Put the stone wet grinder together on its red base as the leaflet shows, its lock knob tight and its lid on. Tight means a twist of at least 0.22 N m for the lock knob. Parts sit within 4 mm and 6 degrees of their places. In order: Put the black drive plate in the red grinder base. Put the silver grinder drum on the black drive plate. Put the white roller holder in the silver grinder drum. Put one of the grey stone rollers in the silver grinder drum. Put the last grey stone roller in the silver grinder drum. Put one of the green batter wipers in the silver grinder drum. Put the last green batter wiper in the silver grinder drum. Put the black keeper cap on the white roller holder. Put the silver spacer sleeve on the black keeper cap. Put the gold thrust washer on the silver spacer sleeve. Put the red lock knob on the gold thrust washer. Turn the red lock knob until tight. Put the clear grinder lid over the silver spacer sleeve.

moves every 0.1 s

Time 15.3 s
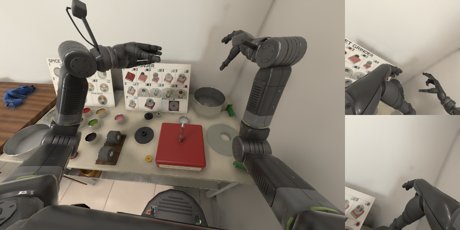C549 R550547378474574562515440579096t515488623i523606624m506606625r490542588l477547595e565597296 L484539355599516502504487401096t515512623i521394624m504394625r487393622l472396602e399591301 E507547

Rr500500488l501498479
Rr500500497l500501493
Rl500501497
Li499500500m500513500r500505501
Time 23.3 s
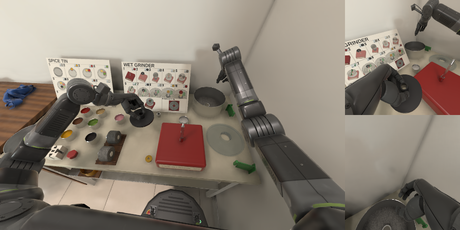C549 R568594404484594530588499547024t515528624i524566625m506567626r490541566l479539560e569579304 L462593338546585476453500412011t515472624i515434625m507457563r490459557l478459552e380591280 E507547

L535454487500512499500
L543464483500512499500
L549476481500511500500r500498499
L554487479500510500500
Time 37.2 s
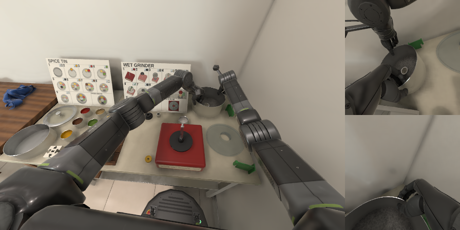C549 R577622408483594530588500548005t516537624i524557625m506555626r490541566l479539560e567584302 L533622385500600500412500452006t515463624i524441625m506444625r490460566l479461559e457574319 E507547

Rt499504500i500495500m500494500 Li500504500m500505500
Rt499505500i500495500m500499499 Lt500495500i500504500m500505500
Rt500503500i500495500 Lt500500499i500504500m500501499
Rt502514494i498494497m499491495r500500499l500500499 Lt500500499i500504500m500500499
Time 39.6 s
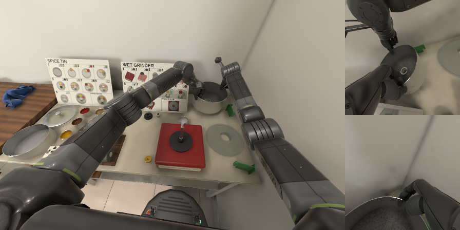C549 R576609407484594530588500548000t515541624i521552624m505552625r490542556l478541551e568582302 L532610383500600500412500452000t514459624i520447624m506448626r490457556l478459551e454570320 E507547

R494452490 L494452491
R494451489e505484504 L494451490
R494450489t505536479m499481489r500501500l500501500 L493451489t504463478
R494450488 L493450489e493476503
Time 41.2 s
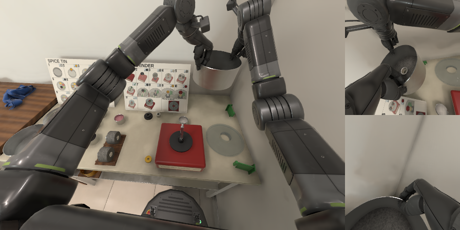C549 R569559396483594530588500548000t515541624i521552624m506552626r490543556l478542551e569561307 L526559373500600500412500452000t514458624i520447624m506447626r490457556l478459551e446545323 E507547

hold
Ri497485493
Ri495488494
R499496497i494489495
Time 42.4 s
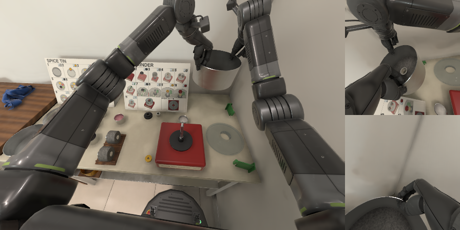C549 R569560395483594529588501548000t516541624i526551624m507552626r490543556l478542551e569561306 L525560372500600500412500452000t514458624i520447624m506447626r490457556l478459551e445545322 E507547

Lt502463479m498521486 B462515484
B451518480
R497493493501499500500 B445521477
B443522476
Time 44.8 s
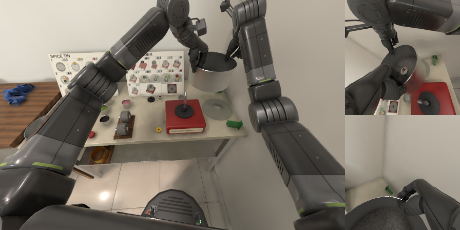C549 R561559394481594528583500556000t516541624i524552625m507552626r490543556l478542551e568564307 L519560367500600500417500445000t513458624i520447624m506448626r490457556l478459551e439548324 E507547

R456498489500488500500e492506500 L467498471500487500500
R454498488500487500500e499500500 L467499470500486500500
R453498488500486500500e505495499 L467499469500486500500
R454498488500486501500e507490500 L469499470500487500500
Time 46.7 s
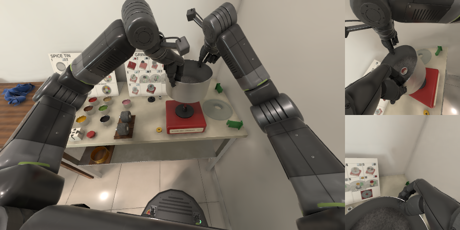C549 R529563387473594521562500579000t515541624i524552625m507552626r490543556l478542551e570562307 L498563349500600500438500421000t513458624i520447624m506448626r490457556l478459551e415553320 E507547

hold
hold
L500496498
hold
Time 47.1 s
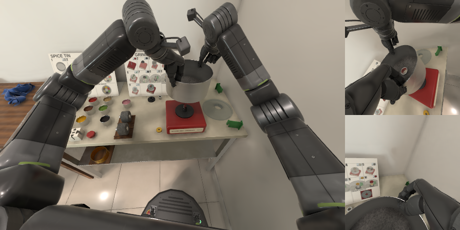C549 R530563387473594521562500579000t515541624i524552625m507552626r490543556l478542551e570562307 L499563349500600500438500421000t513458624i520447624m506448626r490457556l478459551e415553320 E507547

R501500498 L500500498
R501508497e507501498 L500509497
R501519497500500499500e510505497 L500520497
R501527497e510512495 L500528497500500499500
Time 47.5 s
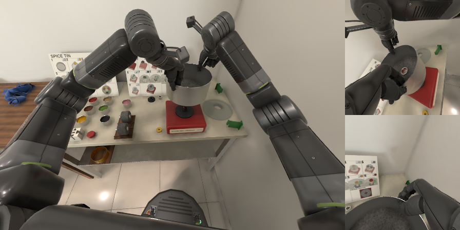C549 R530569387474594521562499579000t516541624i524552625m507552626r490543556l478542551e573563307 L499569348500600500438500421000t513458624i520447624m506448626r490457556l478459551e414556319 E507547

R501532498e506519495 L500533498
R500534498e505521494 L500534498
R500533498e504521494 L500534498
R501531498e503519494 L500532498
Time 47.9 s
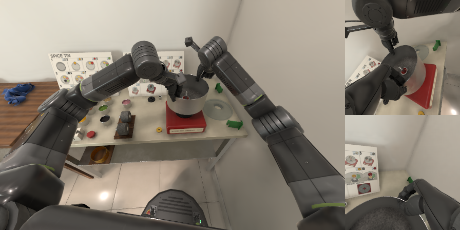C549 R530583387474594521562499579000t516541624i524552625m507552626r490543556l478542551e575572304 L499584348501600500438501421000t513458624i520447624m506448626r490457556l478459551e411564317 E507547

R501529498e503517494 L500529498
R501526498e500517494 L500526498
R501523498e498517494 L500523498
R500520499 L500520498
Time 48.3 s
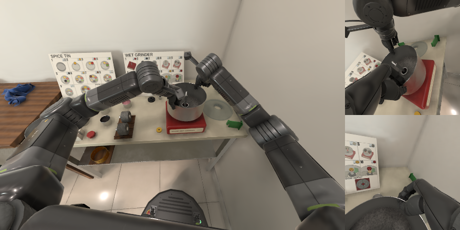C549 R530595387474594521562499579000t515541624i524552625m507552626r490543556l478542551e576579302 L499595348501600500438501421000t513458624i520447624m506448626r490457556l478459551e409571315 E507547

R500517499 L500517498
R501513498 L500514498
R501508498 L500509498
R501503498 L500503498t501464479
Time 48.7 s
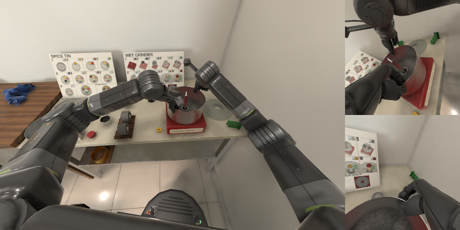C549 R530600387474594522562499579000t516541624i524552625m507552626r490543556l478542551e576583300 L499601349502600501438502421000t513458624i520447624m506448626r490457556l478459551e408575314 E507547

R501502498499500500500
L500502498499500501500
hold
hold
R501497499500500500500 L500497499500500500500
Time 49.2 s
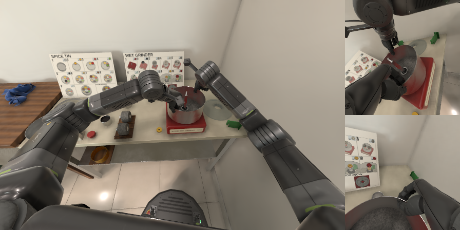C549 R530600387474594521562499579000t516541624i524552625m507552626r490543556l478542551e576583301 L499601349501600500438501421000t512458624i520447624m506448626r490457556l478459551e409575314 E507547

hold
hold
hold
R501496498
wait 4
L500497498
hold
hold
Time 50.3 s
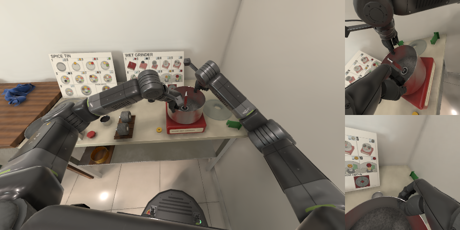C549 R530600387474594521562499579000t516541624i524552625m507552626r490543556l478542551e576583300 L499600349502600500438501421000t512458624i520447624m506448626r490457556l478459551e408575314 E507547

hold
R500499498t502526488i497491496m498487493 L500499498t499475488i500513494m499515491
R500502498t500506498i499498499m500497499 L500502498t500494498i500503499m500504498
R500503499t500499500i500501500m499501500 L500503498t500501500i500499500m500499500
R500503499499500500500t499499500i501501500m499501500 L500503498499500501500t500501500i499498500m499498500
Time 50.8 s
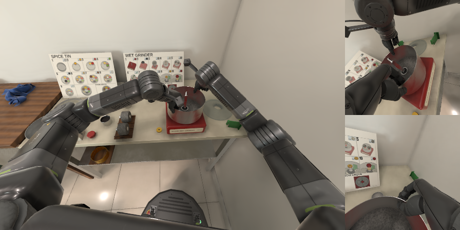C549 R530601387474594522562499579000t516539624i524553625m507553626r490543556l478542551e576583301 L499601349502600501438502421000t512460624i520445625m506446626r490457556l478459551e408575314 E507547

R500503499t499499500i500502500m499502500 Lt500502500i499498500
Rt500498500i500502500m500502500 Lt500502500i500498500m500498500
Rt500493500i500507500m500509499r500499502l500499501 L500500499t501508499i501493500m500493499r500501502l500501502
Rt500487499i500511500m500512499r500499504l501498505 Lt502512500i502487500m501487499r500504503l501503503
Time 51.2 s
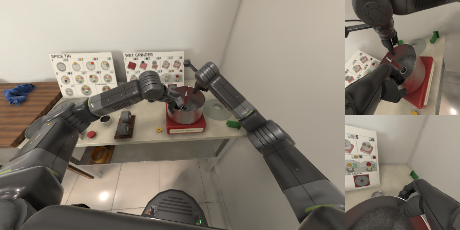C549 R530601387474594521562500579008t516535624i524558625m507559625r490542557l478541552e576584300 L499602349501600500438500421009t513465624i520440625m506441625r490457557l478459552e409575314 E507547

Rt499490500l500499503 Lt502510500i503490500m500490499r500501505l500502505
Rt499495500i500506500m499505500r500499507l501498506 Li503495501r500501503l500501503
Rr500499505 Li502500500r500499505l500500502
Rr500499505 Li501501500m500501500l501500502
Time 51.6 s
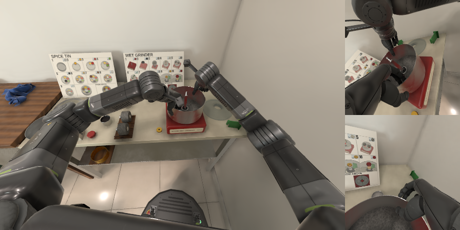C549 R530601387474594521562500579024t515527624i524566625m506566625r490541564l479539558e576584300 L499602349501600500438500421024t515472624i523433625m506433625r490459562l478461556e409575314 E507547

Rr500500502l500500502
Lr500500502
Rr500500501 Ll500500502
R500498499
R500496499 L500496499r500501501
R500488499 L500488499l500500501
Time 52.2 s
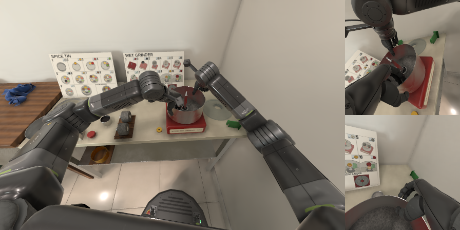C549 R530601387474594521562500579023t515527624i524566625m506566625r490540566l478539559e576583301 L499601349501600500438500421024t515473624i523433625m506434625r490459565l479461559e409575314 E507547

R500479499 L501479499
R500469498 L501469498
R500464498 L501464499
R500466499 L500466499
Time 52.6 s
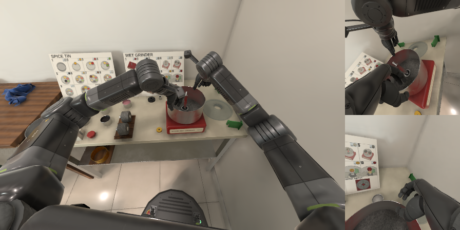C549 R530591387474594521562500579023t515527624i524566625m506566625r490540566l478539559e575579303 L499591349501600500438501421024t515473624i523433625m506434625r490460566l478461560e410570316 E507547

R500473499 L500474499
R501485499 L500484499
R501494499
hold
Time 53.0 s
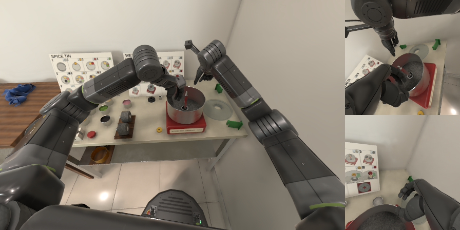C549 R530584387474594521562500579023t515527624i524566625m506566625r490540566l478539559e574575304 L499584349501600500438500421024t515473624i523433625m506434625r490460566l478461560e411566317 E507547

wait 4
R500499499
hold
L500500499
R500499499
hold
hold
hold
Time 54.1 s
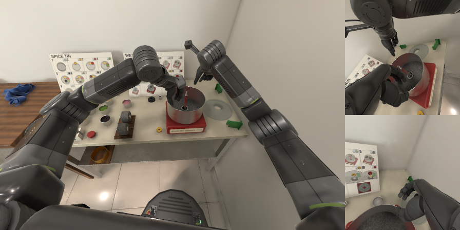C549 R530584387474594521562500579023t515527624i524566625m506566625r490540566l478539559e574575304 L499585349501600500438500421024t515473624i523433625m506434625r490460566l478461560e411567317 E507547

Re491510499
Re481519499
Re473524498
R500499499e471522497
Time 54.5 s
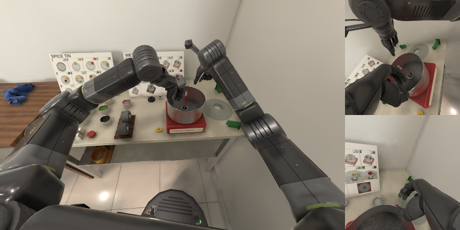C549 R530584387474594521561500579023t515527624i524566625m506566625r490540566l478539559e568581304 L498584349501600500438500421024t515473624i523433625m506434625r490460566l478461560e411567317 E507547

Re470519496
Re469517496
Re467515495 L501499499
Re471511496
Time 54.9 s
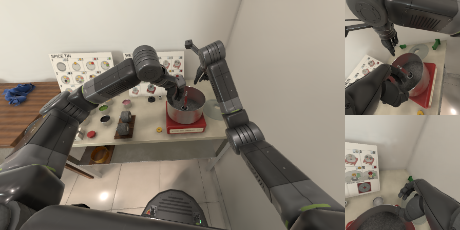C549 R530584387474594521561500579023t515527624i524566625m506566625r490540566l478539559e556588302 L499584349501600500438500421024t515473624i523433625m506434625r490460566l478461560e411567317 E507547

hold
hold
hold
R506499496502501502500t500502500i500499500m500498500 L491501498500498500500t500504500i500496500m501496500
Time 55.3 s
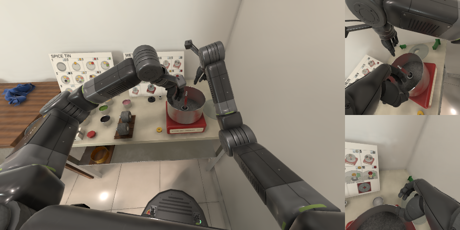C549 R530584387474594521562500579023t515527624i524566625m506566625r490540566l478539559e552589302 L499584349501600500438500421024t515473624i523433625m506434625r490460566l478461560e412566317 E507547

R510500493503502503500t501504499i499500500e511508495 L478503497500496500500t500510500i500491500m501490500
R512500491503502504500t501511497i499496499m500495498r500500498l501500498e515509494 L463506496500494500500t500515500i500486500m500485500
R512499491503502504500t500501500i500501500m500499500r500500499l501500500e517508495 L454507495500493500500t501517500i500483500m500483500
R516501489504503505500t500506499i500497500m500497499r500500498l500500499e521511492 L448509495500491500500t501515500i500485500m500485500
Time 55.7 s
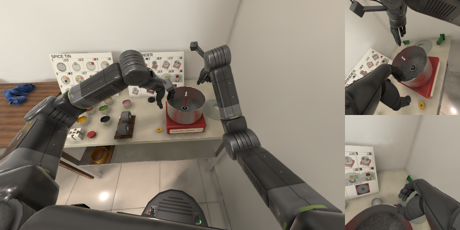C549 R534584385470592525564500577013t516535623i523563624m506562624r490540565l479539558e557593300 L486587348501600500444501417052t515487624i523420625m506419625r490460566l478461560e400568312 E507547

R519502487505504507500t499495502i500501501m500502501r500500501l500500501e526514489 L445509495500490500500
R522502486506504508500t500501500i500499500m500499500e530514486 L444509495500490501500t500505500
R523503486506504508500t500495501i500501500m500502501e531514485 L445509494500491501500
R524503485506504508500e530514482 L445509494500491501500
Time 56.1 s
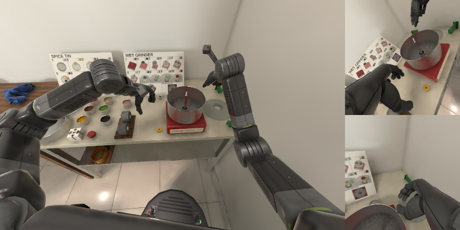C549 R541585381463587534568500573015t515533624i523564625m506563625r490540566l479539559e568598294 L464591347501600500456501410071t515496624i523410625m507410625r490460566l478461560e383568297 E507547

R525505484506505508500e525518479 L444510495500490500500
R525505484507505509500 L444509495500490500500
R524506484507505509500 L444509495500491500500
R524507484508505508500 L445509495500491501500
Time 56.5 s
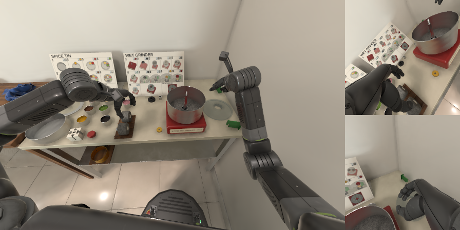C549 R550587375456578544573502569019t515530624i523564625m506564625r490540566l479539559e576606286 L441595345501600501468501405071t515497624i523410625m507410625r490460566l478461560e369563279 E507547

R524508484508505508500 L445511495500490501500
R524510485508505508500 L445512495500490500500
R524510485509505508500 L445513495500490500500
R523513486509505508500 L445514495500490500500
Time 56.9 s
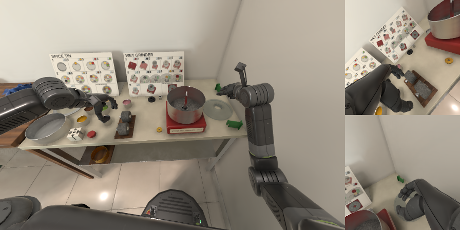C548 R559591370452567556577502564019t515530624i523564625m506564625r490540566l479539559e579615274 L419600344501600500481501402071t515497624i523410625m507410625r490460566l478461560e361553260 E507547

R521514486509505508500 L446515495500490501500
R520516487509506508500 L446516495500490500500
R520517487509506507500e500517464 L447518495500490500500e499483476
R517517489508505506500 L447519496500491500500
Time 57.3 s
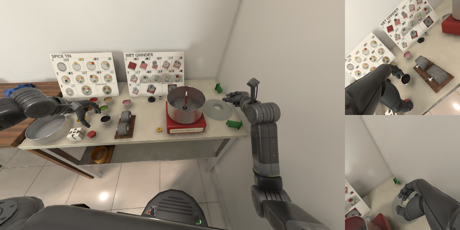C548 R567596365450555567581503558019t515530624i523564625m506564625r490540566l479539559e580623260 L397607342501600500494500400071t515497624i523410625m507410625r490460566l478461560e360544249 E507547

R514517491507504506500 L448520496500491501500
R512517493506504505500 L448522496500490501500
R511518494506504505500 L449524496500490501500
R509514495505503504500 L453522497500491500500
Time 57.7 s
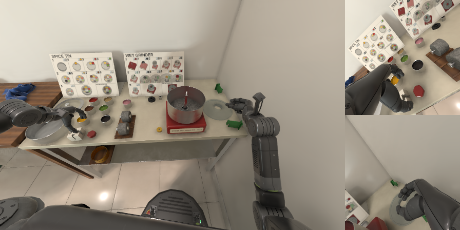C548 R572603362450545574584503554019t515530624i523564625m506564625r490540566l479539559e577627249 L376616341500600500507500400071t515497624i523410625m507410625r490460566l478461560e360541244 E507547

R506510497504502503500 L460520497500492500500
R505508498503502502500 L470515498500494501500
R505508498503502502500 L480510498500496501500
R504505498 L491504500
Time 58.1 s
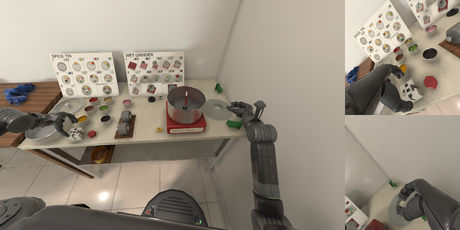C548 R574606361451539578585504552019t515530624i523564625m506564625r490540566l479539559e575629244 L363623339500600500516500401071t515497624i523410625m507410625r490460566l478461560e361541245 E507547

L497501500
hold
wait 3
R501500501
R501501502 L502499502
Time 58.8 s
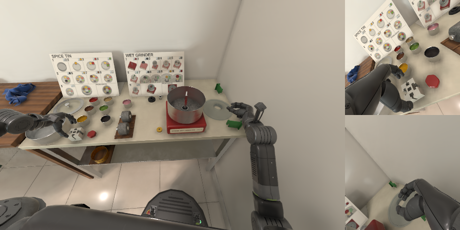C548 R574607361451538578586504552019t515530624i523564625m506564625r490540566l479539559e575629243 L362623339500600501516501401071t515497624i523410625m507410625r490460566l478461560e360541245 E507547

hold
R501500502
hold
hold
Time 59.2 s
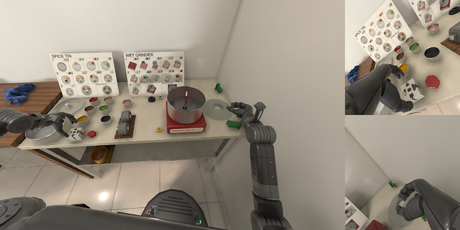C548 R574607361451538578586504552019t515530624i523564625m506564625r490540566l479539559e575629244 L362623340500600501516501401071t515497624i523410625m507410625r490460566l478461560e360541245 E507547

hold
L501505500
L501513500
L501520500499500500500
L501521500
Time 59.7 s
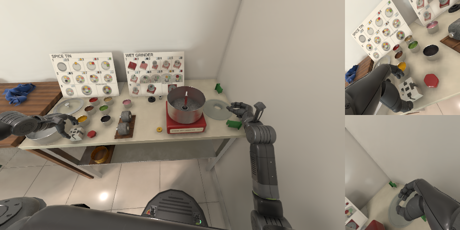C548 R574607362451538578586504552019t515530624i523564625m506564625r490540566l479539559e575629244 L362628340500600500516500401071t515497624i523410625m507410625r490460566l478461560e360543247 E507547

L501518500
L501513500
L501506501
hold
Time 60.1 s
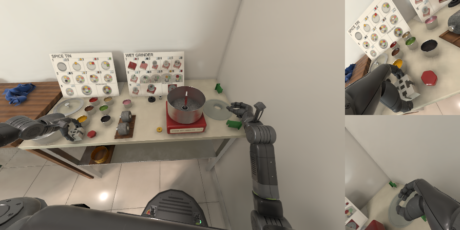C548 R574607361451538578586504552019t515530624i523564625m506564625r490540566l479539559e575629244 L362633340500600500516500401071t515497624i523410625m507410625r490460566l478461560e360545249 E507547

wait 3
Lt500496500i500504500m500503500
Lt500494500i500506500m500505500
Lt500494500i500506500
Lt500494500i500506500m500505500
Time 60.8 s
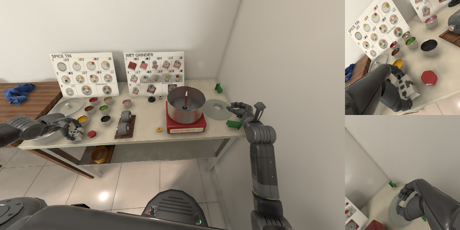C548 R574607361451538578586504552019t515530624i523564625m506564625r490540566l479539559e575629244 L362634340500600500516500401062t515492624i523416625m507414625r490460566l478461560e360545249 E507547

Lt500495500i500505500m500505500
L501499500t500495500i500505500m500505500
Lt500501500i500505500m500505500
Lt500501500i500500501m500505500
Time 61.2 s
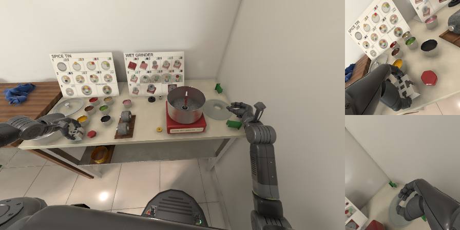C548 R574607361451538578586504552019t515530624i523564625m506564625r490540566l479539559e575629244 L362634340500600500516500401054t515488624i523420625m506419625r490460566l478461560e360545249 E507547

Lt500497500i500501500m500501500
Lt501486499i500504500m500502500r500500498l501499498
Lt501477497i499509498m500506498r500500497
L501499500t501477497i499511499m500509498l501500497
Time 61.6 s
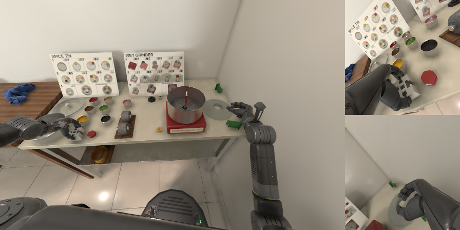C548 R574607361451538578586504552019t515530624i523564625m506564625r490540566l479539559e575629244 L362634340500600500516500401051t515486624i524420625m507420625r490460564l479460558e360545249 E507547

L501497500t501478496i499513498m499511497r500500497l500500497
L502488500r500500497
L504477501r500500497l500500498
L512464503t502478496m500511498r500500497l501499498
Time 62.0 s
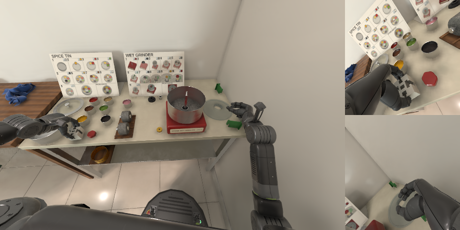C548 R574607361451538578586504552019t515530624i523564625m506564625r490540566l479539559e575629243 L363630340500600500516500401050t515486624i523421625m506421625r490460561l479460555e360543248 E507547

L522456505
L532453507r500499497l500499498
L536454507500501500500
L538454508e499505499
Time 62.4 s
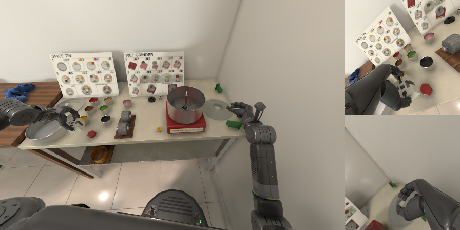C548 R574607362451538578586504552019t515530624i523564625m506564625r490540566l479539559e575629244 L371615342500600500516500401050t515486624i524421625m506421625r491459558l479459553e360540245 E507547

L538455508500501500500r499499499l500499498
L540456509500502500500
L542459508
L546463509r500499499
